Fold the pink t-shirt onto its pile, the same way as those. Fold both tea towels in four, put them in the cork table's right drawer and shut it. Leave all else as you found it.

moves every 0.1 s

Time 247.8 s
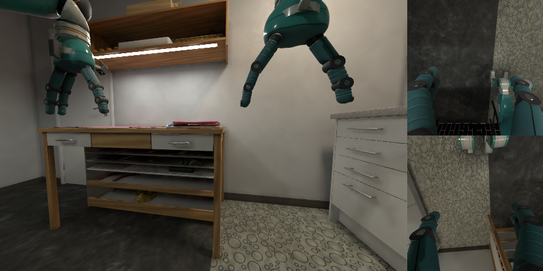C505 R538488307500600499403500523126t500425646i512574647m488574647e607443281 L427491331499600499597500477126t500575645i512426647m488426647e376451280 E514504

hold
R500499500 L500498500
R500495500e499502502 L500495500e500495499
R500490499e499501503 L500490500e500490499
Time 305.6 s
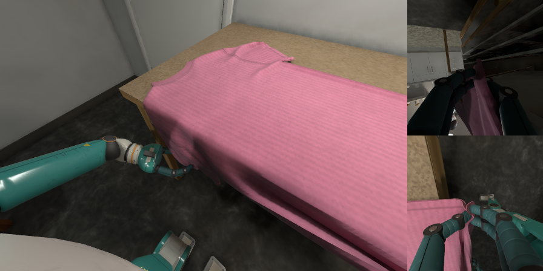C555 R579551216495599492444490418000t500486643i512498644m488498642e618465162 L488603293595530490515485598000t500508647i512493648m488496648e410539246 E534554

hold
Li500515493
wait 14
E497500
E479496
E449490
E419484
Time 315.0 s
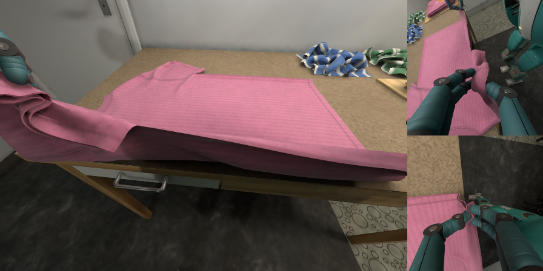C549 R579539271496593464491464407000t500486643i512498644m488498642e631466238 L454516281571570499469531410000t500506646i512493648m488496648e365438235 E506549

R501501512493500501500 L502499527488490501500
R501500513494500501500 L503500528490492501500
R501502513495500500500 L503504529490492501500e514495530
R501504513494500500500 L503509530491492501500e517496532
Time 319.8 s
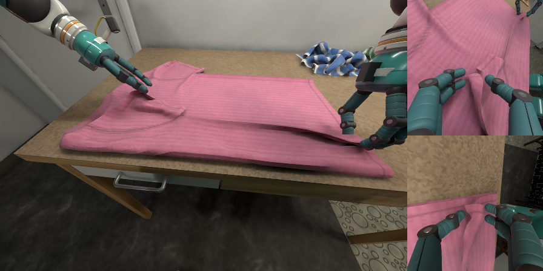C549 R581552295495589454491454412035t500473645i512525646m488525647e615479258 L460548335571570494526465410034t500527646i512475647m488475647e411450289 E506549

R501501513514500499500 L502500511501500500500
R502501514514500499500e509492494 L501500512502501500500
R502501515513500499500 L501499513504503500500
R502500518512500499500 L501499514505504499500e500511501
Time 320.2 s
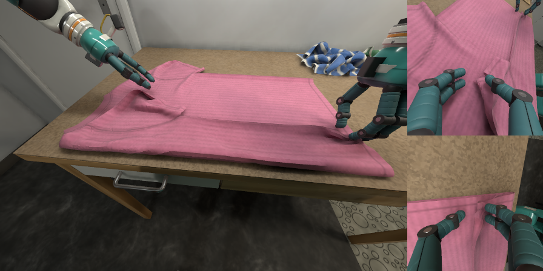C549 R582552302497596473491473404035t500473645i512525646m488525647e619476255 L460548340571571494523469408034t500527646i512475647m488475647e413453291 E506549

R502499520511500499500 L501497514505504499500e500511500
R501500519511500499500 L499497512504504500500
R501500516511500499500 L500496509505505501500
R502499513508500499500 L499496506505506504500
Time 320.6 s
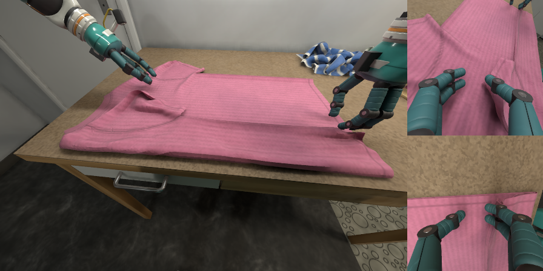C549 R582552310499599489490489401035t500473645i512525646m488525647e620476254 L460547345570572494517476404034t500527646i512475647m488475647e414457291 E506549

R501497511504500500500 L499493504505507507500
R501494511503500500500 L498491503505507510500e504485500
R501491511 L497490503505507511500
R501487510502500499500 L496488504505507510500
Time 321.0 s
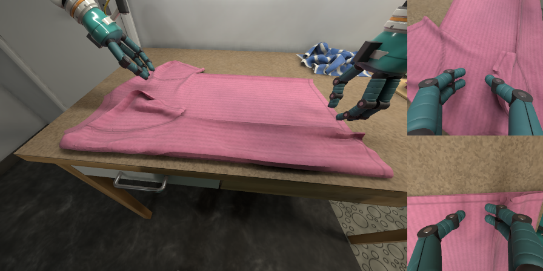C549 R583549315499600493490493401035t500473645i512525646m488525647e619475255 L459543347558581493509485401034t500527646i512475647m488475647e417451292 E506549

R501484509502500500500 L497487503505507510500
R501482508502500500500 L496484502505506510500
R501479507503500500500 L496482502505507511500
R501477506 L495482501505507511500
